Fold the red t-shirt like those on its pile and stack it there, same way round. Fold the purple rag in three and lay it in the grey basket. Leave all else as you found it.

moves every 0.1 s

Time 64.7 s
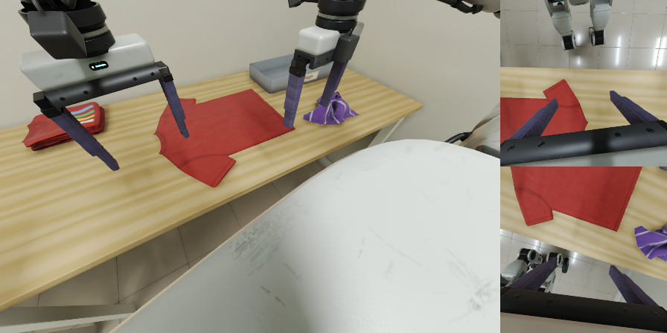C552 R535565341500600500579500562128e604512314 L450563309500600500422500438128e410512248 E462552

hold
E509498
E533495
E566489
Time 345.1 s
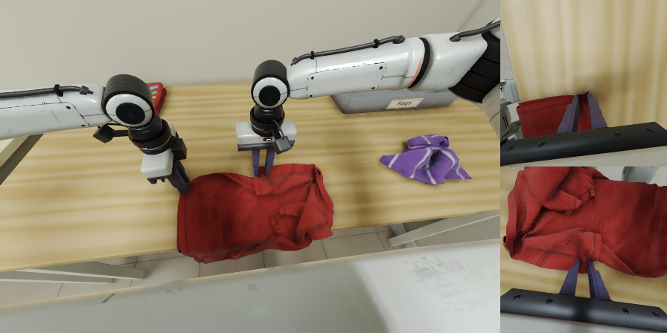C555 R508607321500600500401500489022e580525307 L453607308500600500482500598021e386531275 E493554

L499502501500500500500
hold
R500503500499500500495 L500502500500500500496
hold
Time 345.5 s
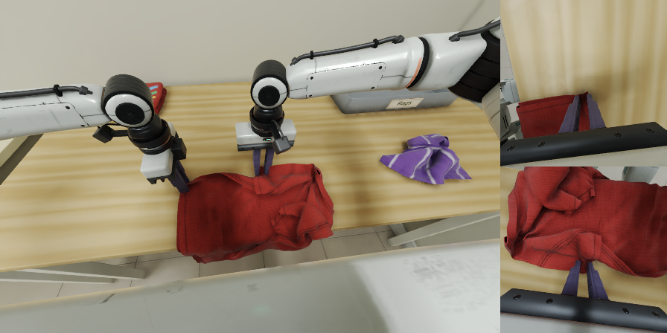C555 R508607321500600500401500489017e580525307 L453607308500600500482500598017e386531275 E493554

hold
hold
R501503500500500500495 L500502501500500500495
hold
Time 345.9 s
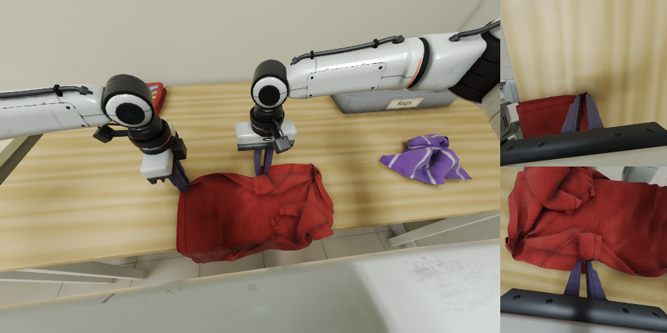C555 R508607321500600500401500489012e580525307 L453607308500600500482500598012e386531275 E493554

hold
hold
R500502500500500500494 L500502500500500500494
R500502500500500500494 L500502500500500500494
hold
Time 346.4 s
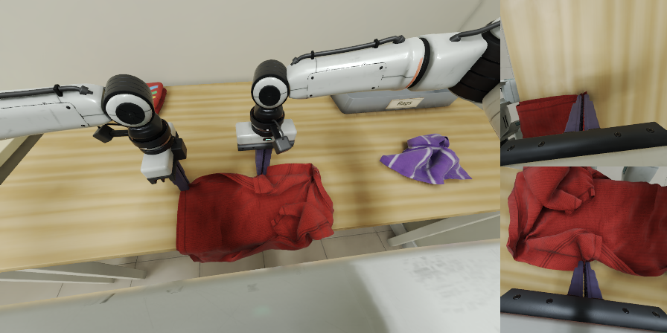C555 R508607321499600500401500489004e580525307 L453607308500600500482500598005e386531275 E493554

hold
hold
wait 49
R501495501e500493499 L499497500
R500489502 L499493500
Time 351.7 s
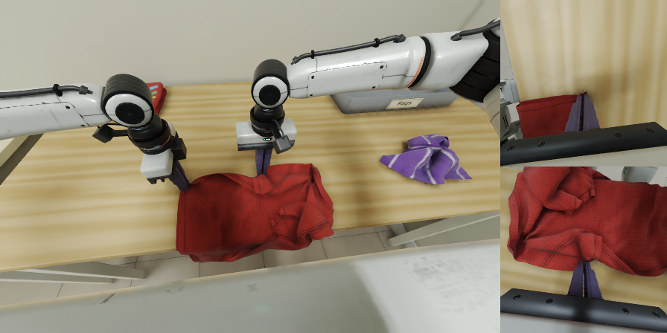C555 R508606321500600500401500489004e581523307 L453607308500600500482500598004e386531275 E493554

R499487504 L499492501
R500488506 L499493501
R501491509500505499500 L499495502
R502493512500511500500 L499497502
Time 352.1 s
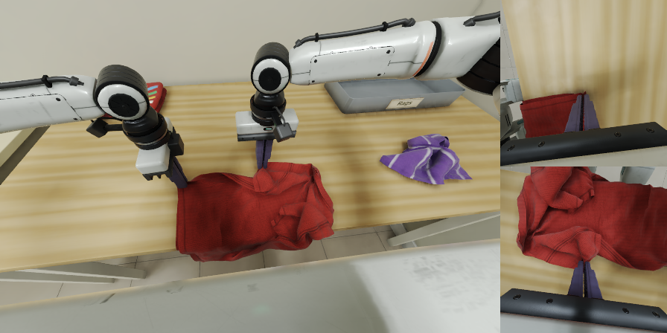C555 R508601323500600500400500492004e580521307 L453604308500600500482500598004e386530275 E493554

R504494515500514500500 L498499503
R507495519500514500500 L498499504
R508496522500514500500 L498499505
R510497524500514500500 L497499506
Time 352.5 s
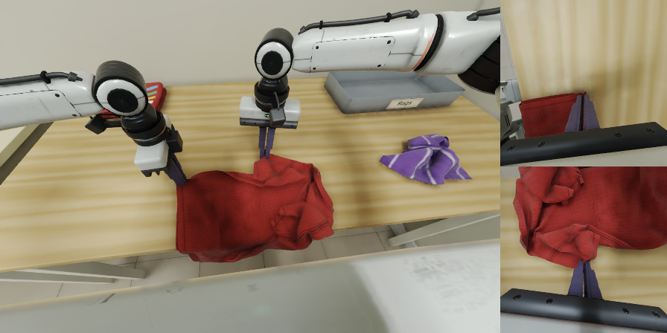C555 R511599331500600500401500514004e581521306 L452603310500600500482500598004e386529275 E493554

R511498525500513500500 L496499506
R511498525501513500500e499498500 L496499507
R510499524501514500500e498497500 L496499508
R509499522500513500500 L496500508e500497500
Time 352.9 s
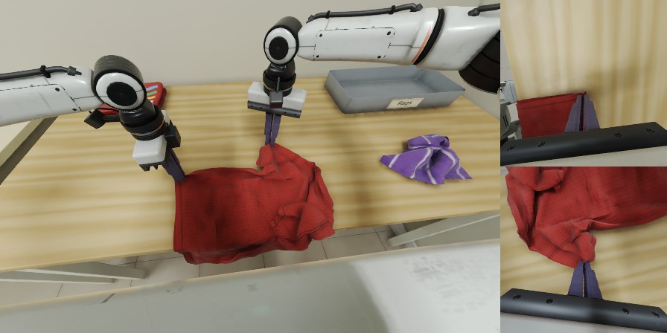C555 R515598342500600500406500534004e581521306 L450602313500600500482500598004e386529275 E493554

R510500521501511500500 L496500509
R511501520502510500500 L495500510
R511503520502509500500 L494501511
R512503520502509500500 L493501513
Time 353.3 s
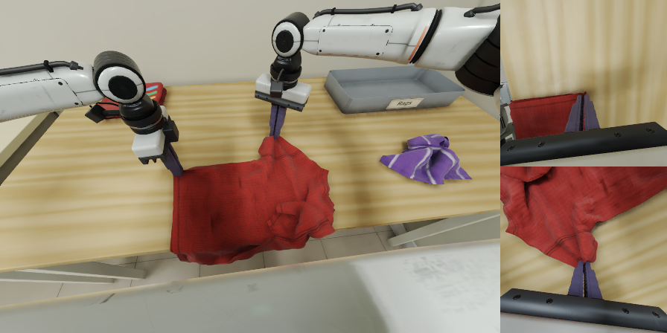C555 R519598350500600501412499547004e581522307 L448603317500600500482500598004e386529275 E493554

R512504519502509501500 L492501514
R512505518503509501500 L492500515
R510505518503509500500 L492500516
R508504518502509500500 L492501516501500500500
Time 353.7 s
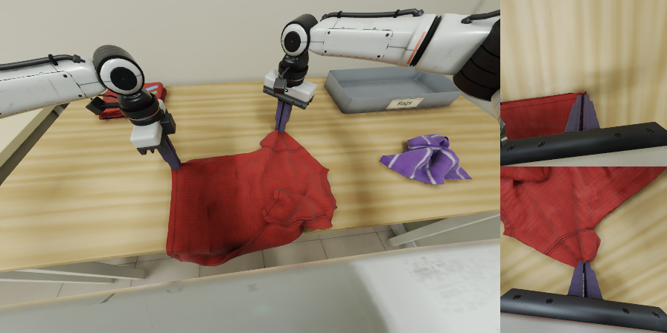C555 R525600359499600505420496560004e582524307 L444603324500600500482500598004e387530276 E493554

R506504517502509501500 L493501515
R504503516502509501500 L494501515
R502503515502506500500 L495500515
R500502515503503500500 L495501514501501501500
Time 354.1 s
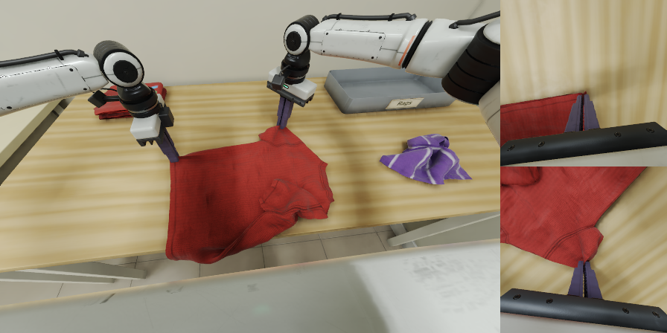C555 R527602366499600507428494569004e580526307 L442603331500600500482500598004e389530278 E493554

R499502515504502501500 L495501514502502501500
R499502515503502501500e493500502 L495501514e504498503
R499502515503502501500 L495501514501501500500e504497503
R499502515503502500500 L495501514502501500500
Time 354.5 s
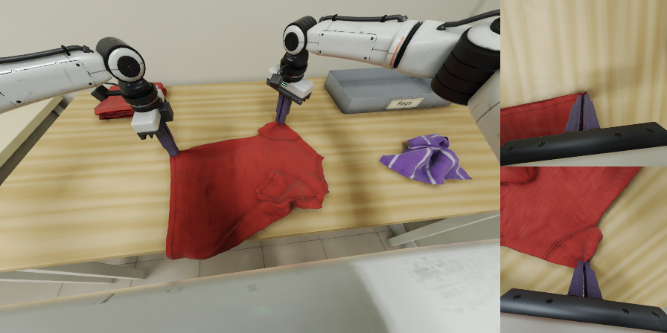C555 R527603373498599512431490571004e577526308 L440604337500600502484498599004e391530279 E493554

R500502514503503500500 L496501514502501500500
R500502514503503501500 L496501514501501500500
R499502514503502501500 L495501514501501500500
R499502513503502501500 L495501513502501501500
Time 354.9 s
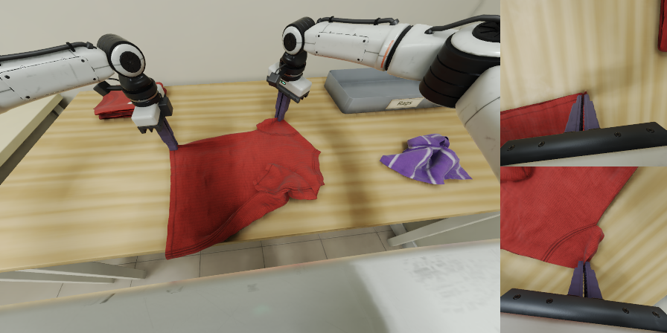C555 R527604379498599516433487573004e573528309 L438604343500600504486496599004e392531281 E493554

R499501513503502501500 L496501513502501501500
R499501513503502500500 L497502513501501500500
R499501513503502500500 L496502514501501500500
R499501512504502501500 L497501514501501500500
